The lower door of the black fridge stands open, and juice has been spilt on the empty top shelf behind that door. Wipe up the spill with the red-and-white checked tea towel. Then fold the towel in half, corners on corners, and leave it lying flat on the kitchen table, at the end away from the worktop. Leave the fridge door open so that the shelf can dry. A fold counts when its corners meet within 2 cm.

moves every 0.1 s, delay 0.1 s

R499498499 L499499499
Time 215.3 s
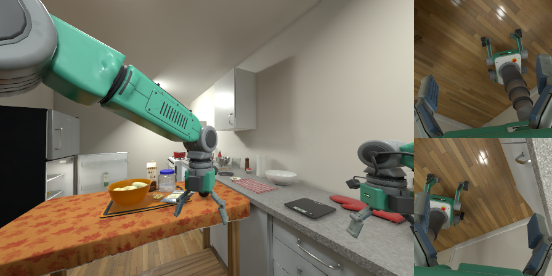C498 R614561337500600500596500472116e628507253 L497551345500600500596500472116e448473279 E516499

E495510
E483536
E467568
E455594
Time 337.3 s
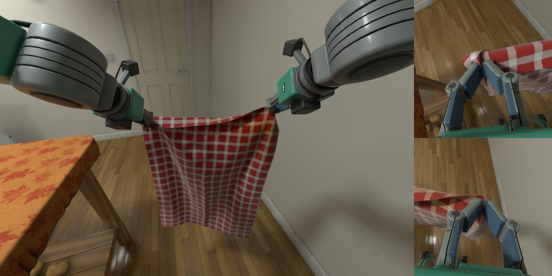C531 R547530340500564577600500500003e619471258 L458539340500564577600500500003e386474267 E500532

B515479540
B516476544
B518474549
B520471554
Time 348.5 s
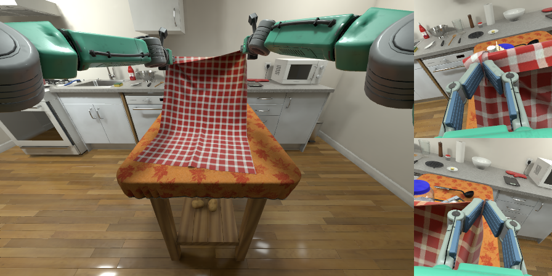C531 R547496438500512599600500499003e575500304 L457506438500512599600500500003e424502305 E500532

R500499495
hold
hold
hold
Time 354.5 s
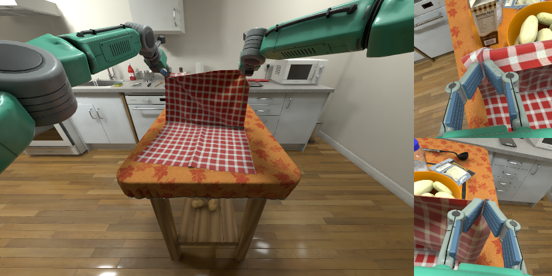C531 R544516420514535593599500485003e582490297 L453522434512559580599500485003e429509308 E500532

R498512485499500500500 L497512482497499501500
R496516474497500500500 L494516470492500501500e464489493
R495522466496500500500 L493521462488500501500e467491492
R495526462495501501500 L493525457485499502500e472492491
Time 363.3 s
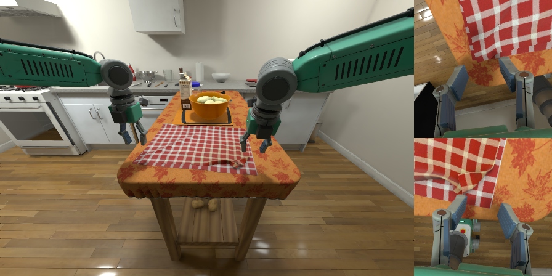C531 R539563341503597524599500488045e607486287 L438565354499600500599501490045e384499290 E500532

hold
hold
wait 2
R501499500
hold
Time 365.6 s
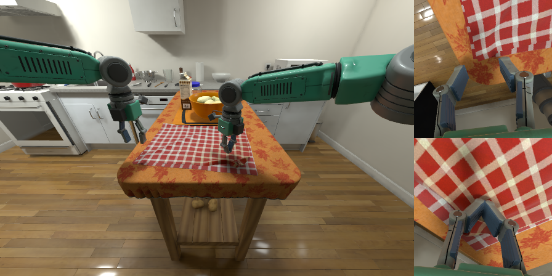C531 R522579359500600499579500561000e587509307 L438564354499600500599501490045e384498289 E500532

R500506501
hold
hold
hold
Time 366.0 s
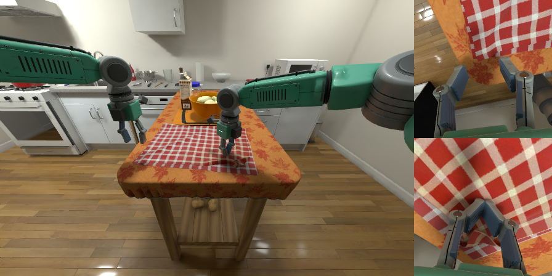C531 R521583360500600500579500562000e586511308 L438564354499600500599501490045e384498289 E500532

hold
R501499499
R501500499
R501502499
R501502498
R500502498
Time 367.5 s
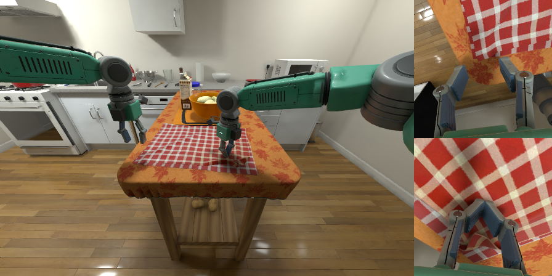C531 R521584360500600500579500561000e586511308 L438564354499600500599501490045e384498290 E500532

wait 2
R502498498
R504498495
R507498492
R510498488
R513498486
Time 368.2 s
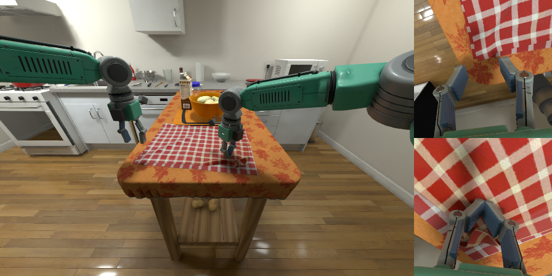C531 R523584358500600500579500561000e588511307 L438564354499600500599501490045e384498289 E500532

R514498486
R513499486
R513499485
R513498485
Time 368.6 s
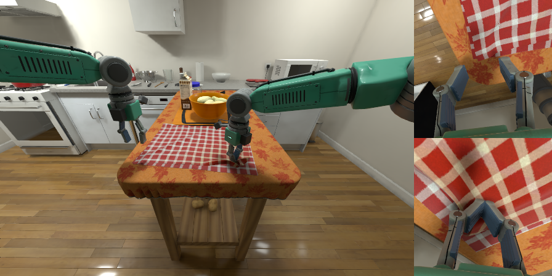C531 R528584352500600500579500561000e595508305 L438564354499600500599501490045e384498290 E500532

R513498485e515501496
R514498486
R514499486
R513499485
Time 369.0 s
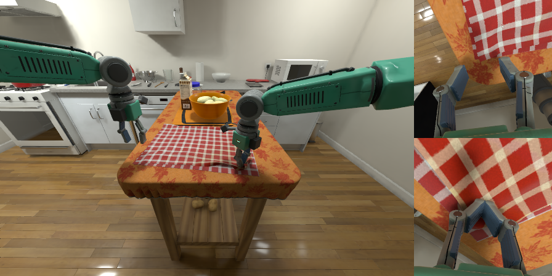C531 R533584346500600500579500561000e602506302 L438564354499600500599501490045e384498290 E500532

R513499485
R513498486
R510494489500504500500
R506490494500508500500
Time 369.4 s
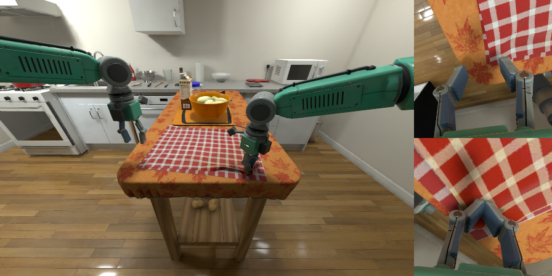C531 R539584340500600500579500561000e608504299 L438564354499600500599501490045e384498290 E500532

R502485499499512500500e500496498
R500481502499515500500e497495499
R499479503500516500500e495492498
R499479503500516500500e494492498
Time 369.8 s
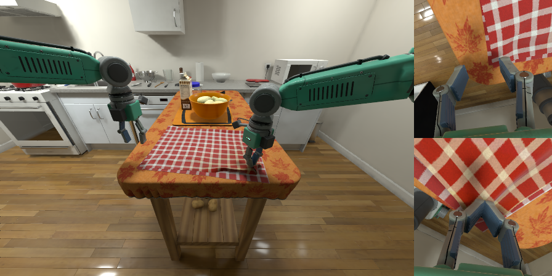C531 R539577340500600500590500544000e609501296 L438564354499600500599501490045e384498290 E500532

R499482503500514500500
R499486502500511500500
R500491501500506500500
hold
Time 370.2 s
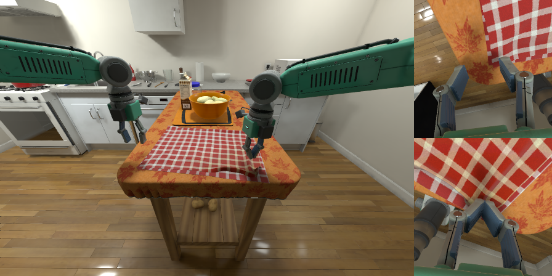C531 R539570342500600500597500526000e607497295 L438564354499600500599501490045e384498290 E500532

hold
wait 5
R501499500500499500500 L508499502502502500492
R501499500500497500500 L518501506504503499483
R502499501500494500500 L532503512506506498500
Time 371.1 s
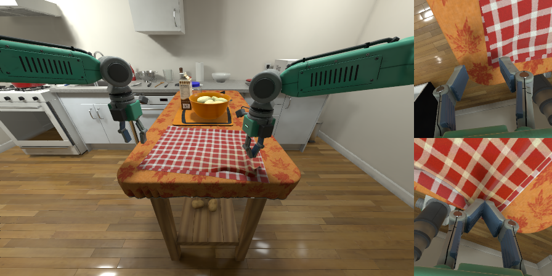C531 R539570342500600500597500526000e607497295 L438564355499600500599501490045e385498290 E500532

R502499502501492500500 L543504517508508497475e525505517
R503499503501491500500 L550504520510509497500e528507519
R502499502500491500500 L553505521511510496480e531507519
R502498502500490500500 L553505522512511496500e532508517
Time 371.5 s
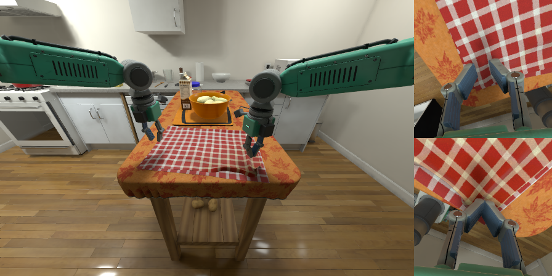C531 R539571343500600500593500537000e607498295 L456566362504599511598499478020e395499296 E500532

R502498502500490500500 L553505521512511496500e533510517
R502498503500490500500 L553505521511510496500e534511516
R501498503500490500500 L553505522511510495500e535513515
R501499502500491500500 L552506521511510496500e536516514
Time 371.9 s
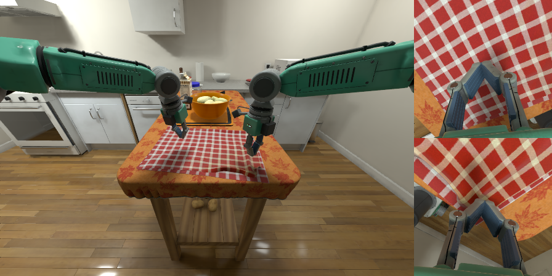C531 R540570345500600500586500551000e607499296 L480569372512596526593498462000e409503303 E500532

R501499502501492500500 L550507520510509496500e537518513
R501498501501495500500 L548509519508506497500e540520511
R500498500500497500500 L544512518506503498500e542523510
L535513514
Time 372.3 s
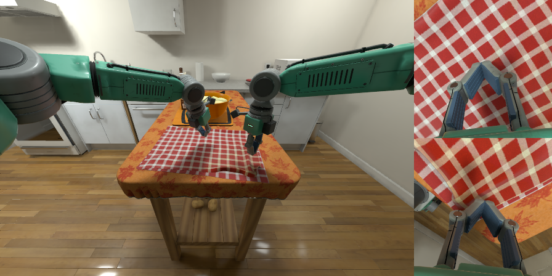C531 R540570346500600500580500560000e608500296 L502573381521591536587500451000e425509308 E500532

L524513510
L512511505
L503509501
L499506500
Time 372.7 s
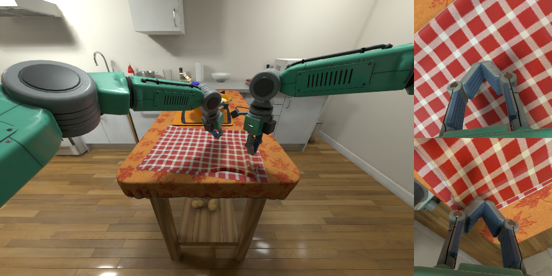C531 R540571346500600500579500561000e607501296 L513580386522590538587500450000e438516310 E500532

L499503499
hold
L499499498500501500500
hold
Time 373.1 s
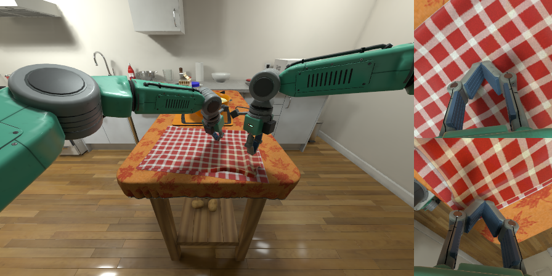C531 R540571346500600500579500561000e607501297 L514582386522590538587500450000e438517311 E500532

hold
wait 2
L498498499
R498498498 L497497499
hold
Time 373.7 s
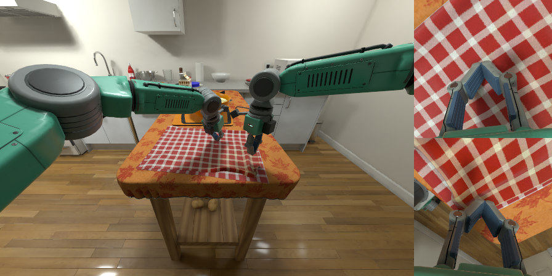C531 R540571346500600500579500561000e607501297 L513582386522590538586500449000e438517311 E500532

L499498498
hold
hold
L499499499
L498501499
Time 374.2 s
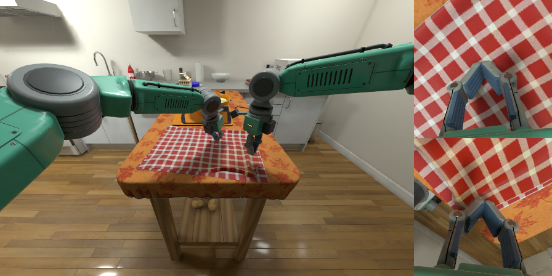C531 R540570346500600500579500561000e607500297 L513582386522590538586500449000e438517311 E500532

L498503498
L499503498
L499502499
L499501499
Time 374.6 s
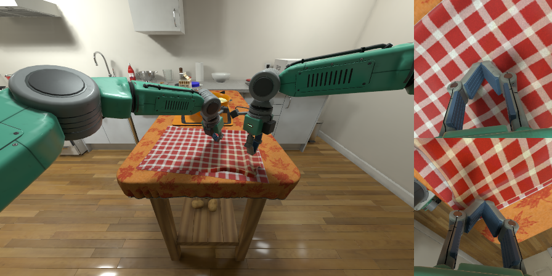C531 R540570346500600500579500561000e607500297 L513584386522590538586500449000e438518311 E500532

L499501499
hold
R499499500
L499501501
L499501503
L499501505
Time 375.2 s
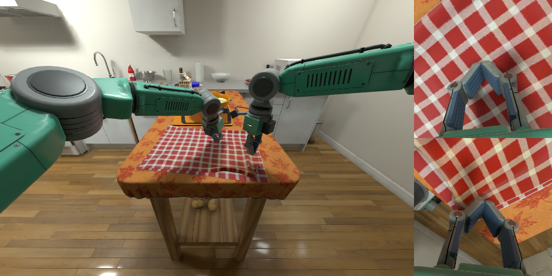C531 R540570346500600500579500561000e607501297 L513584387522590538586500449000e438518311 E500532

L499502506
L499502507
L498502506
L498503505
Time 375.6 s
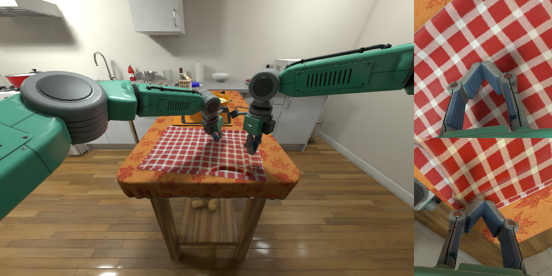C531 R540570346500600500579500561000e607501297 L513584389522590538586500449000e440520311 E500532

L498503504
hold
hold
hold
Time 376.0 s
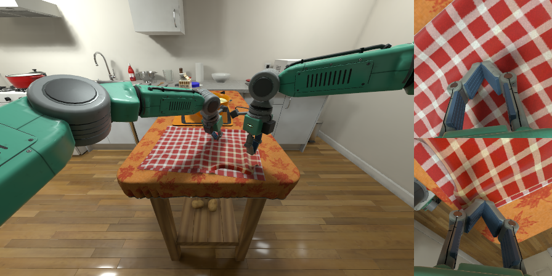C531 R540570347500600500579500561000e607501297 L513584391522590538586500449000e441521312 E500532

R493509506
R486519513
R485524514e483518515
R488522511
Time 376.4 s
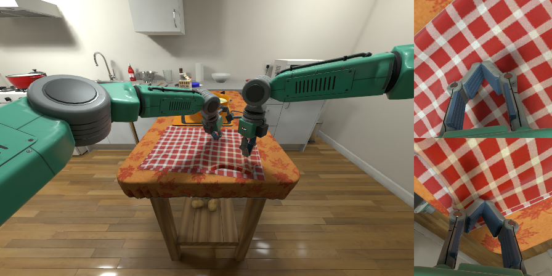C531 R536576350500600500579500561000e603503300 L513584391522590538586500449000e441521312 E500532

R494516505 L499502500
R499510499
R502506495
R503504492
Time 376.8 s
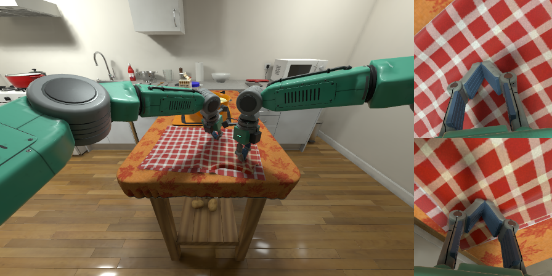C531 R534583352500600500579500561000e600507303 L513584391522590538586500449000e441521312 E500532

R505502489
R507500487
R507499487
R507499486e511501496
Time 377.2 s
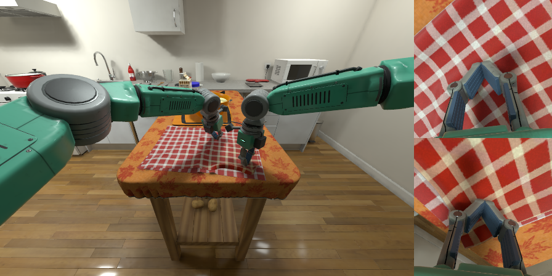C531 R537584347500600500579500561000e604506301 L513584391522590538586500449000e441521312 E500532

R507499486e512502496 L499503500
R506499486
R506499487
R506499488
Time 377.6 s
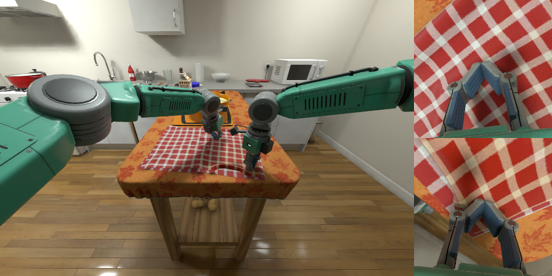C531 R540584341500600501579500561000e609505299 L513584391522590538586500449000e441521312 E500532

R506499488
R505499488
R505499487
R505500488
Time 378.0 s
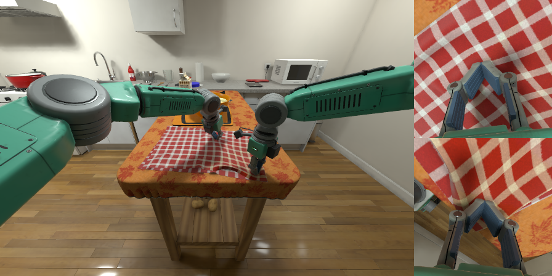C531 R543584336500600501579500561000e613504296 L513584391522590538586500449000e441521312 E500532

R504500491
R503500494 L499502500
hold
R501499497
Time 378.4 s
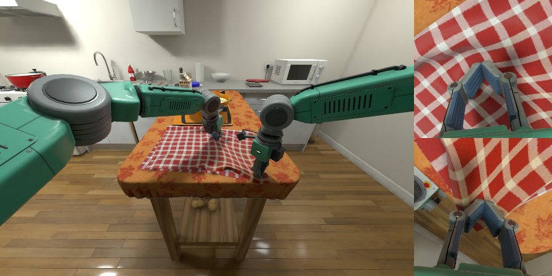C531 R544584334500600501579500561000e615503294 L513584391522590538586500449000e441521312 E500532

R501495497
R501490497e502501500
R500486498499501500500
R499484499499504500500
